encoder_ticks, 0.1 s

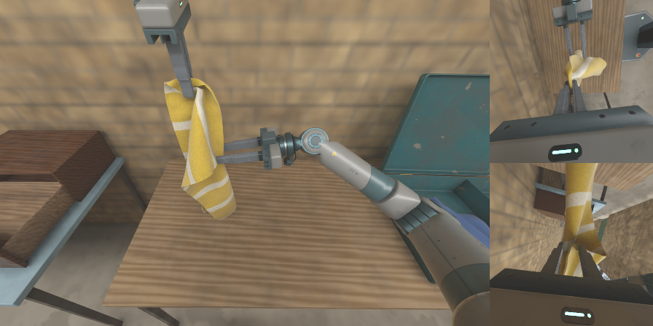R joints 54 33 -52 110 -73 43 -44, 565 67 378, 1 98 -17, -100 -1 -9, 40. L joints 128 31 -93 100 113 -96 -19, 562 126 567, 21 0 -98, -98 -1 -21, 7. Torso joints 774. Base. Head 0 42. Camera 140 0 725, 74 0 -67, 0 -100 0
2661,2422,1454,3301,1221,2537,1549,40,3502,2397,995,3190,3337,952,1830,7,774,0,0,2048,2048,2525

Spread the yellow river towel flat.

2661,2422,1454,3301,1221,2537,1549,40,3502,2397,996,3190,3338,951,1829,6,774,0,0,2048,2049,2526
